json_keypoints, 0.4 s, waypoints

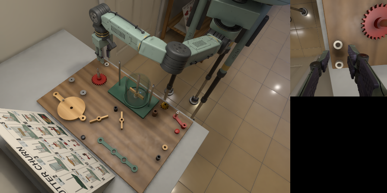R 455 -507 70, 0 0 -100, 92 -38 0, 39. Base. Camera 1068 -128 807, -54 -11 -84, -36 93 11
{"arm": {"points": [455.1, -506.4, 190.0, 428.0, -495.4, 70.0, 482.1, -518.0, 70.0]}, "base": [0.0, 0.0, 0.000]}

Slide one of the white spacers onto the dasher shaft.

{"arm": {"points": [458.0, -495.1, 152.7, 430.6, -484.2, 32.6, 485.5, -507.1, 32.7]}}
